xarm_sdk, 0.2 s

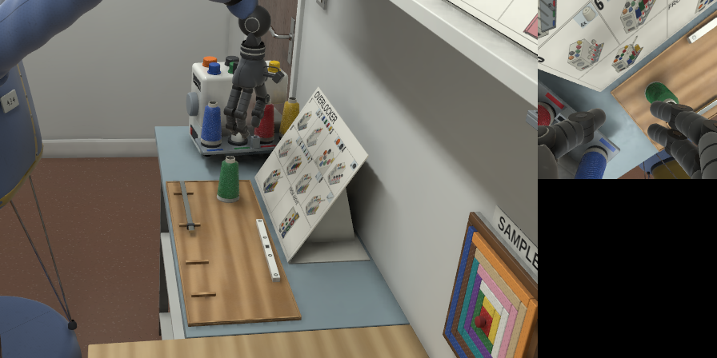R 737 -3 184, 0 0 -100, -48 -88 0, 52, tips 0 -38 176, 15 37 177, -15 37 178. Base. Camera 786 -1751 905, 1 90 -45, 100 3 8
arm.set_servo_cartesian([736.5, -2.8, 184.4, -180.0, -0.2, -28.6])
arm.set_gripper_position(289)
arm.move_thumb(0.0, -37.8, 176.1)
arm.move_index(15.2, 36.6, 177.4)
arm.move_middle(-15.2, 36.5, 177.7)
base.move(0.0, 0.0, 0.0)

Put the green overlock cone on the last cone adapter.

arm.set_servo_cartesian([715.8, -41.2, 166.6, -180.4, 0.3, -29.1])
arm.set_gripper_position(290)
arm.move_index(15.2, 36.8, 177.4)
arm.move_middle(-15.2, 36.4, 177.6)
base.move(-0.1, -0.1, 0.0)
